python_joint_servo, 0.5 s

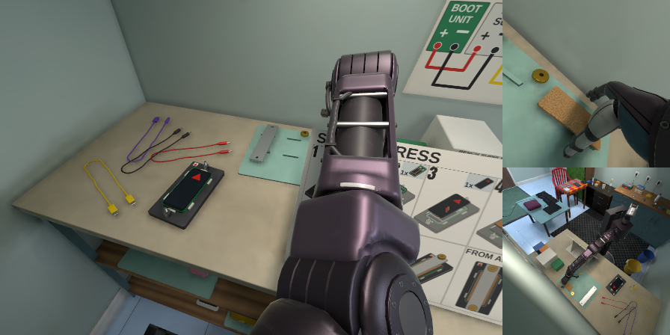R joints -49 116 -51 56 47 19 139, 253 -756 895, 0 0 -100, 37 -93 0, 81, tips 13 -11 103, 19 90 104, 5 90 105, -8 34 55, -18 33 50. Torso joints 637. Base. Head -53 44. Camera 100 -67 1364, 43 -57 -70, -80 -60 0
arm.servo_j([-0.862, 2.031, -0.886, 0.979, 0.813, 0.324, 2.420])
arm.gripper.move(0.081)
arm.move_thumb(0.013, -0.011, 0.103)
arm.move_index(0.019, 0.090, 0.104)
arm.move_middle(0.005, 0.090, 0.105)
arm.move_ring(-0.008, 0.034, 0.055)
arm.move_little(-0.018, 0.033, 0.050)
torso.move(0.637)
base.move(0.000, 0.000, 0.000)
head.move(-0.922, 0.768)

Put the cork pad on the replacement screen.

arm.servo_j([-0.941, 1.981, -0.772, 0.958, 0.799, 0.275, 2.400])
arm.move_thumb(0.013, -0.012, 0.103)
arm.move_ring(-0.008, 0.034, 0.054)
